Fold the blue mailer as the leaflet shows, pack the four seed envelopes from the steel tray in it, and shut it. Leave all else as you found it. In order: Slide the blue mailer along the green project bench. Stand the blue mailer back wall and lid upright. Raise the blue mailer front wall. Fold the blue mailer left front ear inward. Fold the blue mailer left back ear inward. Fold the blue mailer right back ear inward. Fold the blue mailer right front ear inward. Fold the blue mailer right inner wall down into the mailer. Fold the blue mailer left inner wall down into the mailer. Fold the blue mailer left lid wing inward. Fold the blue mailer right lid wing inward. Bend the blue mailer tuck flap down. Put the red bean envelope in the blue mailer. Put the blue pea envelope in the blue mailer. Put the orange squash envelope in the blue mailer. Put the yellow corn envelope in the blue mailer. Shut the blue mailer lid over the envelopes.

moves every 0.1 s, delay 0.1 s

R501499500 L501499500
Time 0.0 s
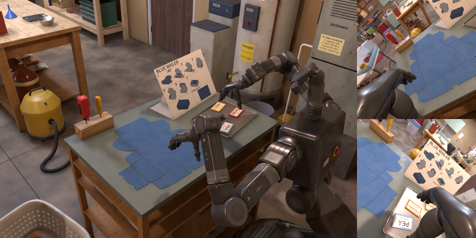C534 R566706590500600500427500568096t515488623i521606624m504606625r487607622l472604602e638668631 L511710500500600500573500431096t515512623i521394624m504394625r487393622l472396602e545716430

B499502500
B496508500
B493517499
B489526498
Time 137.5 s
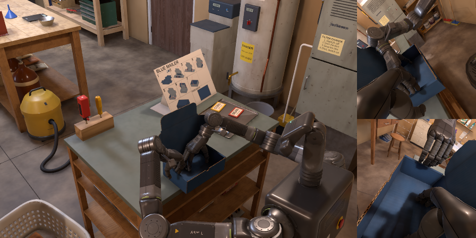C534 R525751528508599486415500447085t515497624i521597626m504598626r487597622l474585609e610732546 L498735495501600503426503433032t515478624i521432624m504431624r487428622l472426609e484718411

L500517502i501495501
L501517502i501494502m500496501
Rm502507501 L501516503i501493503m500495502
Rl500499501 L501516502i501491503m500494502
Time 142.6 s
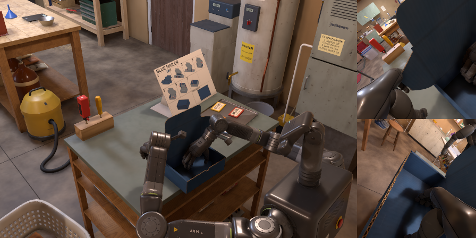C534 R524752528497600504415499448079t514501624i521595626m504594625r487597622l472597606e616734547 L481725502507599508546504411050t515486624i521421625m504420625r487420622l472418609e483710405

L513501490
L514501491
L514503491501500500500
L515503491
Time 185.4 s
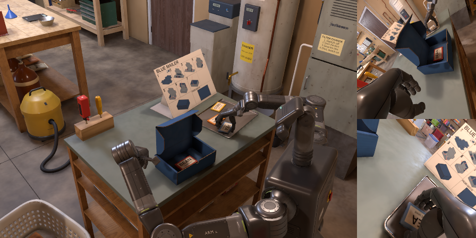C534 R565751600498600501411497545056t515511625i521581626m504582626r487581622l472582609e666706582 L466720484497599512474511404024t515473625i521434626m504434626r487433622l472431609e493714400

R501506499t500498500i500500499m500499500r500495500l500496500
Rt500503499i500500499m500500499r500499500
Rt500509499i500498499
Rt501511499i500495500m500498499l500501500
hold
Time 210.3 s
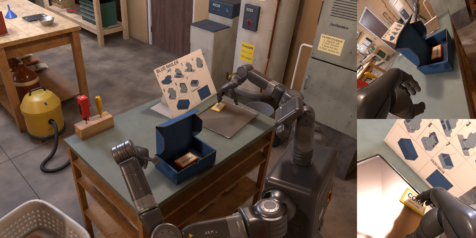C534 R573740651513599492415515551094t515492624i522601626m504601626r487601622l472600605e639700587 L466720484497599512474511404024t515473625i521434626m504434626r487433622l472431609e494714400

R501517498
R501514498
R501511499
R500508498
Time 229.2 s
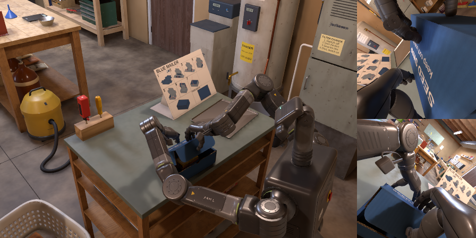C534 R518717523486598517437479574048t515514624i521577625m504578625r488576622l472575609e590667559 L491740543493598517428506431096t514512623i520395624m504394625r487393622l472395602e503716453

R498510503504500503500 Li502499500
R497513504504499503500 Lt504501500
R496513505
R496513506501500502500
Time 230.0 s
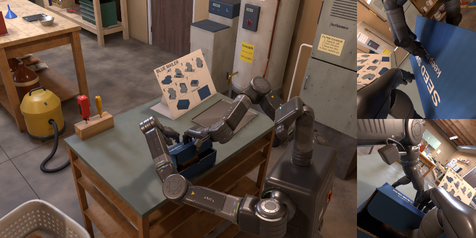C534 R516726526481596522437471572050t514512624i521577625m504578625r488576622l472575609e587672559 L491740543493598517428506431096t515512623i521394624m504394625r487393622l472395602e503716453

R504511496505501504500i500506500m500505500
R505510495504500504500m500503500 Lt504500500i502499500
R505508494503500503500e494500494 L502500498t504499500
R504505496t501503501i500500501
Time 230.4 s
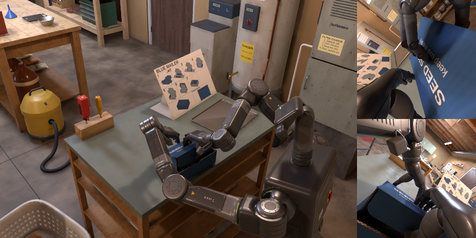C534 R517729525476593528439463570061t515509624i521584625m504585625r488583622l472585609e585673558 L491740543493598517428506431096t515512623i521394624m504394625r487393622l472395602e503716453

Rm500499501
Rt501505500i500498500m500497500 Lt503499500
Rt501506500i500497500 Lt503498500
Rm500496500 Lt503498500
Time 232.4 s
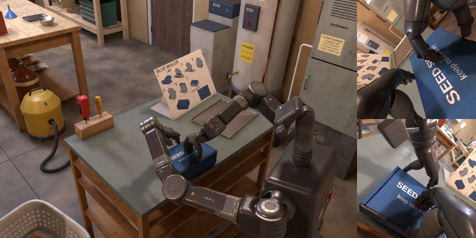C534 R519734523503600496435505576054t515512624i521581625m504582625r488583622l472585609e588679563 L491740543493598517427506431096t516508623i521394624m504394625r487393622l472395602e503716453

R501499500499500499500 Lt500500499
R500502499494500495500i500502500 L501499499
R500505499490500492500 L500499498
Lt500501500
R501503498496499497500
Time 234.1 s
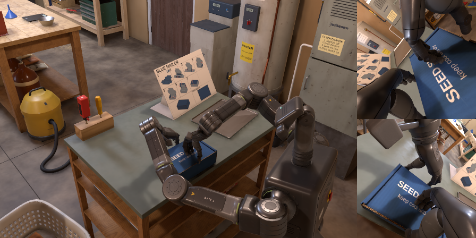C534 R519734522510599487436516575056t515511624i521583625m504582625r488583622l472585609e588681564 L491740542493598517427506432096t515512623i520403626m504394625r487393622l472395602e503716453

hold
Ri502498500 Li500502501
hold
R502502498t500497500i502502500m500504500r500503500l500504500 L500499500
R503492496t500491500i502509501m500509500r500509500l500507499 L498496503i501500500
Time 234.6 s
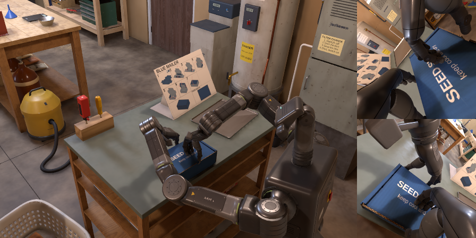C534 R519734522510599487436516575057t515511624i522583625m504583625r488583622l472586609e588681564 L490740543493598517427506431096t515512623i520405627m504394625r487393622l472395602e503716453

R505481495t500486500i501517500m500514500r500514500l501509498 L496491506
R511470495t500486500i500517499m500514500r500513500l501509497 L495483507i501493498
R521465496i498508499m500509500l500506498 L495477505i500491498
R532461497l499505498e521478505 L495472500500499500500i500491498
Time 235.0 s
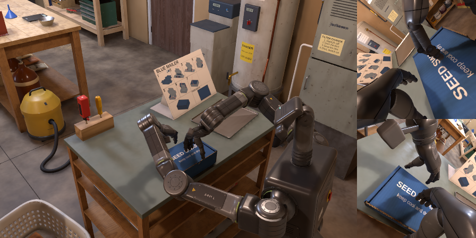C534 R523725521511599487435517574089t515495624i522601625m504599625r488599622l473597606e590676564 L488735545493598517427506432096t515512623i521399625m504394625r487393622l472395602e504711457

R539459497i499499500 L492471492500497500500
R542458498e529476506 L486474478501495500500
R540462497e531472502 L479478466501492499500
R525476498e523477499 L475482457501490499500
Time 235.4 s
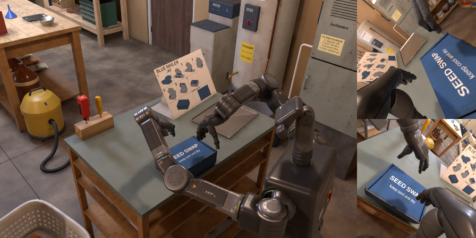C534 R538710521511599487435517574090t515494624i521600625m504599625r488599622l472600605e601667567 L483726538492598517432507427096t515512623i521395624m504394625r487393622l472395602e501707452

R511489498e511487498 L474482455501489498500
Re500499499 L474482455502490499500
L474483456501490498500
L475483456501490498500
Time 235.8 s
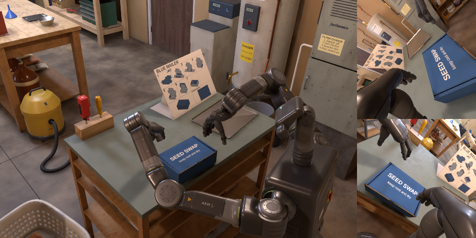C534 R540708520511598487435517574090t515494624i521600625m504599625r488599622l472600605e604664567 L473719521491598518442510419096t515512623i521395624m504394625r487393622l472395602e495708437

L478483458501490498500
L486488472
hold
hold
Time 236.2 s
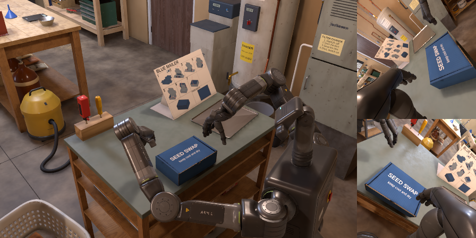C534 R540707520511598487435517574090t515494624i521600625m504599625r488599622l472600605e604664567 L467715510492598518450512414096t515512623i521395624m504394625r487393622l472395602e493708428

hold
hold
hold
hold
R501499498
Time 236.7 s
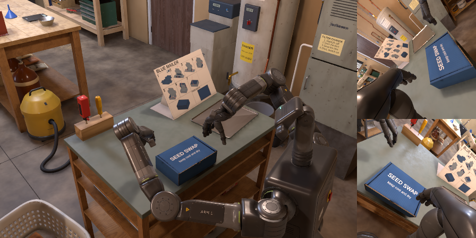C534 R540708520511598487435517574090t515494624i521600625m504599625r488599622l472600605e604664567 L467715510492598518450511414096t515512623i521395624m504394625r487393622l472395602e493708428

hold
hold
hold
hold
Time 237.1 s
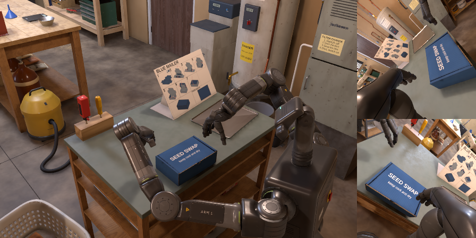C534 R540708520511598487435517574090t515494624i521600625m504599625r488599622l472600605e604664566 L467715510492598518450511414096t515512623i521395624m504394625r487393622l472395602e493708428

hold
hold
hold
hold
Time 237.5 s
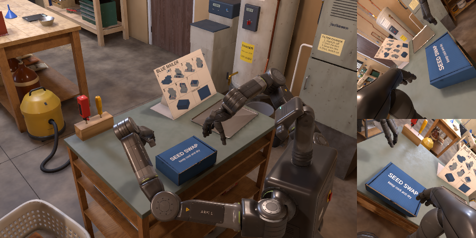C534 R540708520511598487435517574090t515494624i521600625m504599625r488599622l472600605e604664566 L467715510492598518450511414096t515512623i521395624m504394625r487393622l472395602e493708428

hold
hold
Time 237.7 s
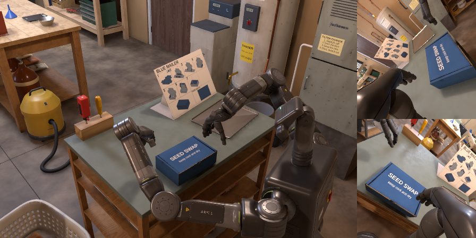C534 R540708520511598487435517574090t515494624i521600625m504599625r488599622l472600605e604664566 L467715510492598518450511414096t515512623i521395624m504394625r487393622l472395602e493708428

hold
hold
hold
hold
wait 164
done
